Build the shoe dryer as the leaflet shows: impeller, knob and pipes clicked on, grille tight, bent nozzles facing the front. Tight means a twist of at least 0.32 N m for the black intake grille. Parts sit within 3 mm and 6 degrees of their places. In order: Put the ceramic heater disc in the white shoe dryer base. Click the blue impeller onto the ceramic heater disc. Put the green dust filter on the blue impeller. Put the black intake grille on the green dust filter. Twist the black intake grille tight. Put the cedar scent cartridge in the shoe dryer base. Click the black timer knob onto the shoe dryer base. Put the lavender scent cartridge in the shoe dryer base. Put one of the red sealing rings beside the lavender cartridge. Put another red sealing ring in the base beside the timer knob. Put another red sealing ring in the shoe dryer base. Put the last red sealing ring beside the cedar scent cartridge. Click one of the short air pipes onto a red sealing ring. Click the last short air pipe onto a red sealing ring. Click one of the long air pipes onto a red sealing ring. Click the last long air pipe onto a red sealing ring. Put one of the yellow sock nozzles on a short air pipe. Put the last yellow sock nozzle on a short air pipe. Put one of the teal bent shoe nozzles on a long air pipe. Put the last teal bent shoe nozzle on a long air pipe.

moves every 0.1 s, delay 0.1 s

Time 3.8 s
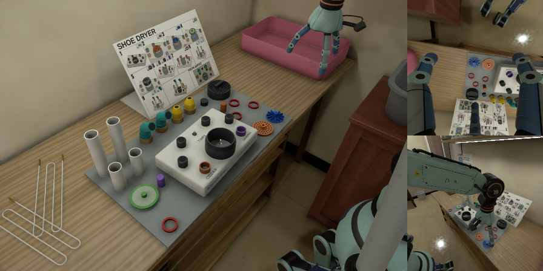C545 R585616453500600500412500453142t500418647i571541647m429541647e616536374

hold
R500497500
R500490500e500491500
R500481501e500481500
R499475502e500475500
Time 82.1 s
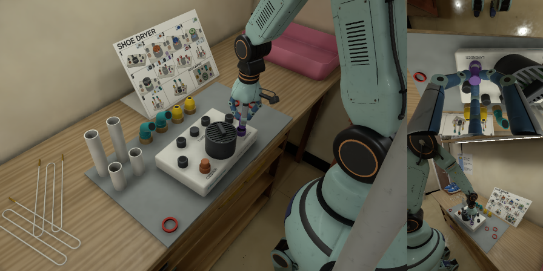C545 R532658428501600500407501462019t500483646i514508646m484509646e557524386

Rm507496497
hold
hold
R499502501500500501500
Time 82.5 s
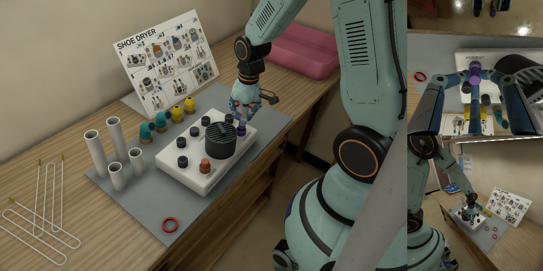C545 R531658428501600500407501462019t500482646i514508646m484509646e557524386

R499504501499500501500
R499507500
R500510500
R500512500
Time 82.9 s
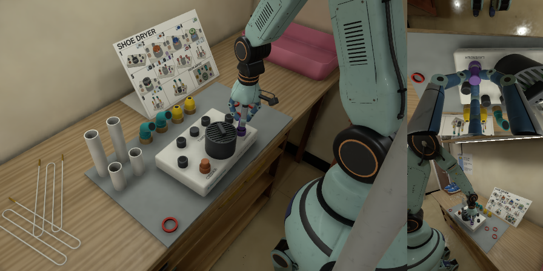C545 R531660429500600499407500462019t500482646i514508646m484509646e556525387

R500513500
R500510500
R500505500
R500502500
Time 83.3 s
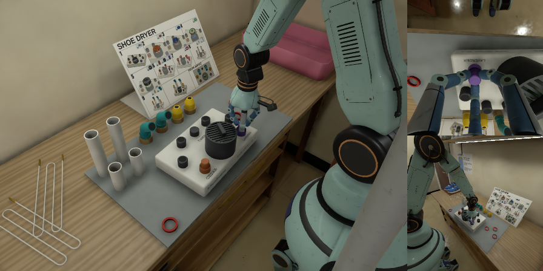C545 R531665429500600499407500462019t500482646i514508646m484509646e554527391

Ri491493495m508495496
Rt500509496i490492494m509494495
Rt500510496i488491494m511493495
Rt500508497i490493495m509495496
R500502500t500503499i497498499m503498499
R500503500t500499500i501501500m499501500
R500502500t500497500i503502500m497502500
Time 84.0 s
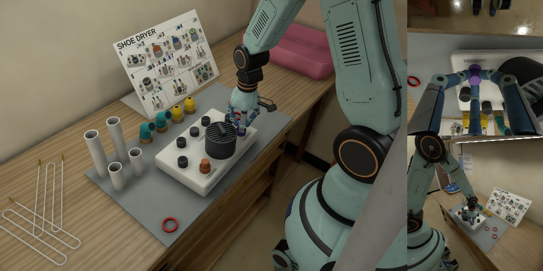C545 R531665429500600499407500462019t500482646i515508646m484509646e554527391

R500499500t500495500i504502500m495503500
R500492500t500482500i517510500m484509500
R501485501t500480500i518510500m484509501
R503480508t500485500
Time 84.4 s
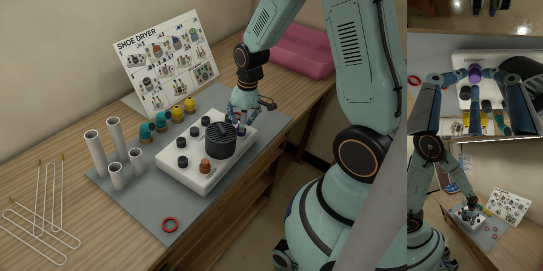C545 R531663429500600499407500462040t500471647i523513647m475514646e555527390

R506479517i507504500
R511489531m498501500
R515501543
R516512548
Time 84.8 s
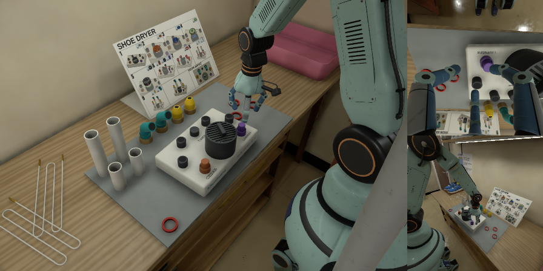C545 R535657439500600499407499462062t500461646i534519647m466519647e558525389

R516517549
R517520548501500500500
R516522547
R516524546
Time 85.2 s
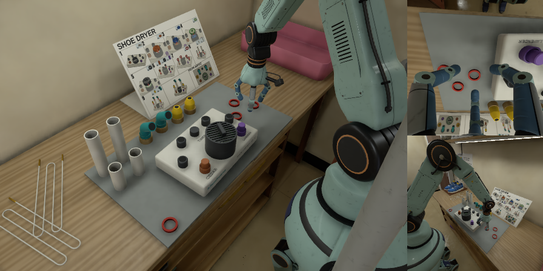C545 R542664460500600498408499462062t500461646i534519647m466519647e559534405

R516525545
R513526540
R511526533
R507521521
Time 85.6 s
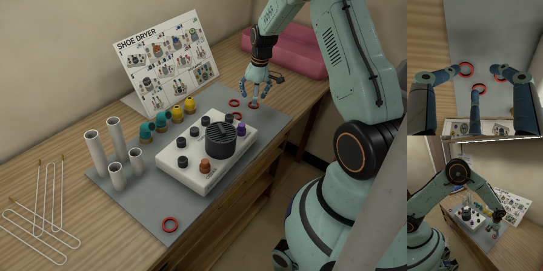C545 R548675478500600498408499462062t500461646i534519647m466519647e561547420

R503515510
R501508503
R500503501
hold
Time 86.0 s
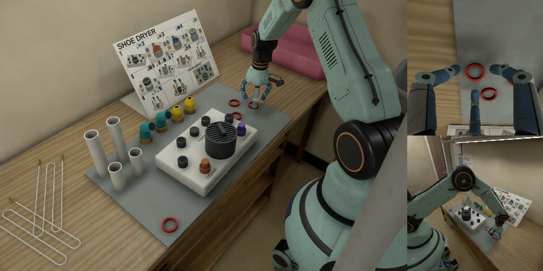C545 R550681483500600499408499462062t500461646i534519647m466519647e561554425

R500501500
hold
hold
R500505499501499499500t500505500i496498500m504498500
R500510499
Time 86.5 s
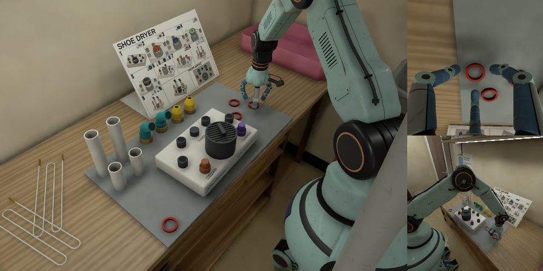C545 R550681483500600500408500462062t500461646i534519647m466519647e561554425

R499510499i496498500m504498500
R499507500t500505500i496498500m504498500
R500504500i496498500m504498500
Rt500504500i496498500m504498500
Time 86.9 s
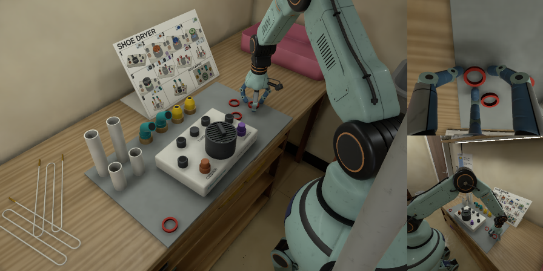C545 R550685483501600500408501461051t500467646i530517647m471517647e561556426

Rt500504500i496497500m504498500
Rt500504500i496497500m504498500
Rt500504500i496497500m504498500
Rt500504500i498499500m504497500
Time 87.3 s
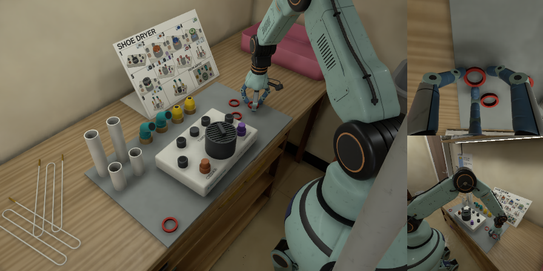C545 R550685482500600500408500461044t500472646i528516647m475515647e561556426

Rt500501499i497498499m502498499
Rt500504498i494496497m506495497
R500500500t500506498i492495497m508494497
R500494500m507494497
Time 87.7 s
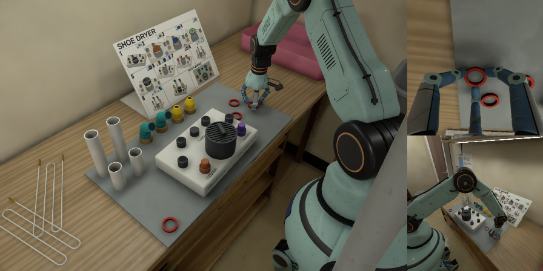C545 R550685483500600500408500461039t500473646i525514645m477514646e561556426

R498487498
R492478488t500506498
R484472477
R478472470
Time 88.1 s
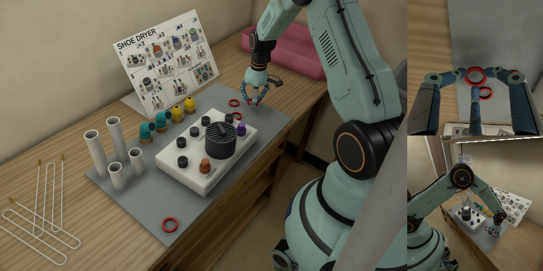C545 R547678479500600500408501461038t500473646i524513645m477514646e560552423

R475474465
R474477463
R473479462
R472481461
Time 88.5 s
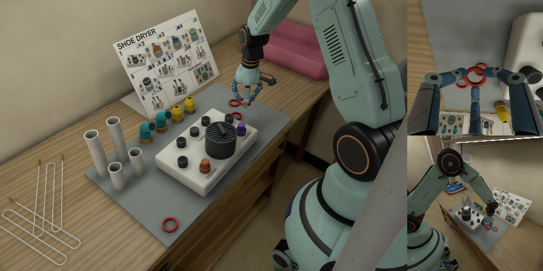C545 R536667464501600501408501461038t500474646i524513645m477514646e556540411

R472483462
R474489466
R478495470
R486502481
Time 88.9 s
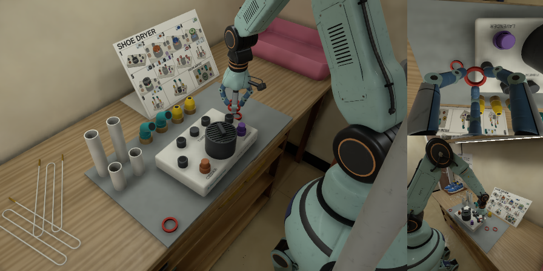C545 R525661448501600501408501461038t500474646i524513645m477514646e553532399

R494506491
R498505497
R499503499i495498499m506494498
R500502500
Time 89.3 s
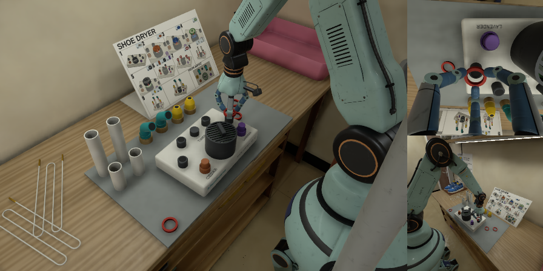C545 R522662444501600500408501461038t500474646i524513645m477514646e551532397

hold
hold
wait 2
R500501500
R499503499501500500500
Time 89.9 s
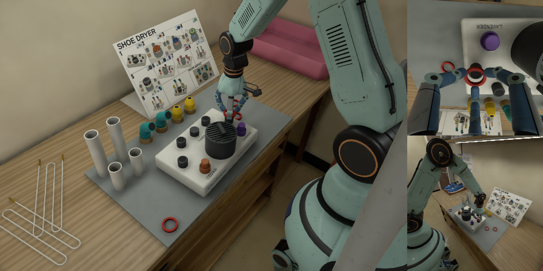C545 R522663444501600500408501461038t500474646i524514646m476513646e550532397

R499508499
R500512499
R500514500
R500515500
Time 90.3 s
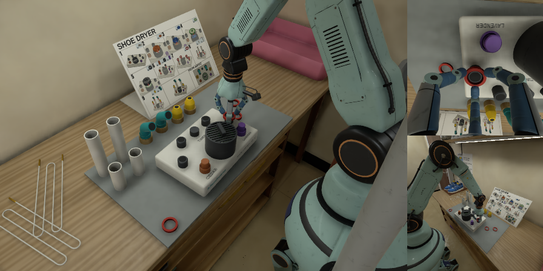C545 R522667444501600501408501461038t500474646i524514646m476513646e549534398

R500511500
R500506500
R500503500
Ri496496499
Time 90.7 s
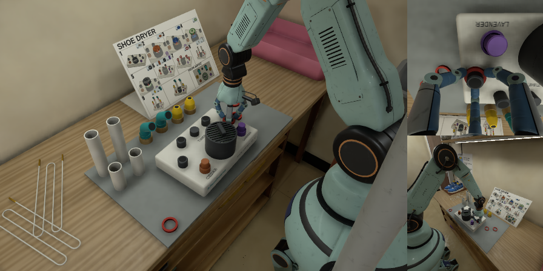C545 R522671444501600501408501461038t500474646i524514646m476513646e548536401

hold
hold
R500501500t500503499i498498499m503497499
R500502500t500501500i500501500m499500500
R500501500t500498500i502502500m498501500
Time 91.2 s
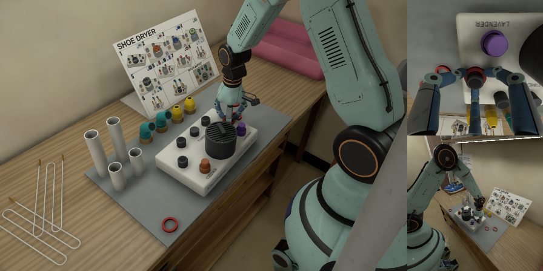C545 R522671444501600501408501461039t500473646i524514646m476514646e547536401

R500499500t500496500i504503500m496502500
R500493500t500489500i510506500m490505500
R500486500t500488500i508505500m491505500
R501475501t500492500
R502467503500499500500
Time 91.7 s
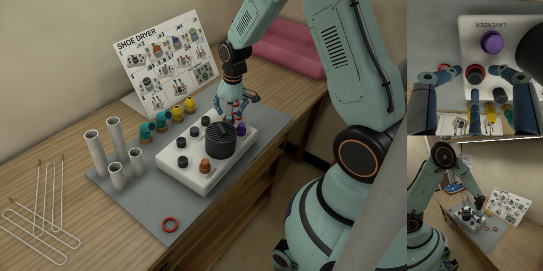C545 R522667444501600501408501461059t500462647i532519646m467518647e548535399

R505472511500496500500
R509483521499493499500
R513497532499490500500
R515511539499488500500
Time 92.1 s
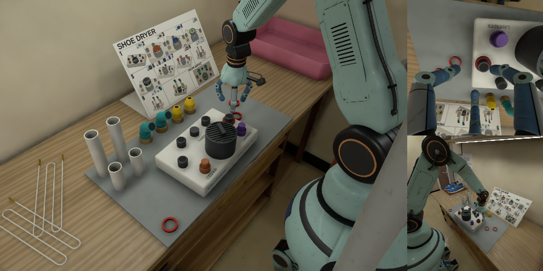C545 R525656450501600501411501454063t500461646i533520646m466520647e553530396

R514525535499488500500
R512536528500490500500
R508540518500494500500
R504540509500497500500
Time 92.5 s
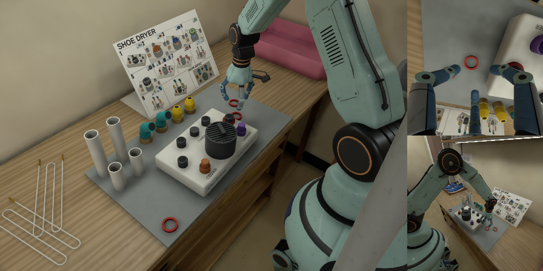C545 R531668464500600499420500441063t500461646i533520646m466520647e553540409

R501530504
R500519502
R500510500
R500505499
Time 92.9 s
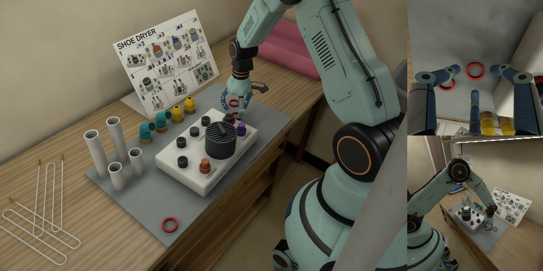C545 R531680466500600498421499439063t500461646i533520646m466520647e551548416

R500502500
hold
hold
hold
R500505499501500500500t500505500i497497500m504498500
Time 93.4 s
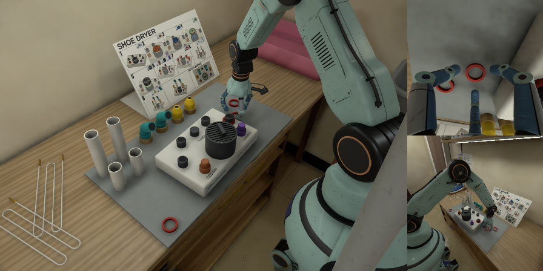C545 R531681466500600499421500439063t500461646i533520646m466520647e551549417

R500510499
R500510500501499500500t500505500i497498500m504498500
R500507500t500505500i496498500m504498500
R500504500t500505500m504498500
